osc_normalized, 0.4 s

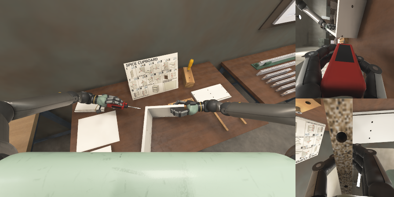R 443 -162 155, 4 97 -24, -100 4 -1, 9, tips 0 -14 144, 23 13 147, 0 13 146, -23 12 147. L 482 184 141, -6 -96 -26, -6 26 -96, 35, tips 0 24 143, 23 -28 147, 0 -29 146, -23 12 137. Base. Head 0 57. Camera 126 0 774, 54 0 -84, 0 -100 0

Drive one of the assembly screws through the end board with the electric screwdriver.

[-0.003, 0.386, 0.240, -0.538, 0.019, -0.007, 1.00, 0.000, 0.000, 0.000, 0.000, 0.000, 0.000, 0.000, 0.000, 0.000, 0.000, 0.000, 0.000, 0.137, 0.225, 0.330, 0.785, -0.087, -0.008, 0.67, 0.000, 0.000, 0.000, 0.000, 0.000, 0.000, 0.000, 0.000, 0.000, 0.000, 0.000, 0.000, 0.000, 0.000, 0.000, 0.000, 0.000]
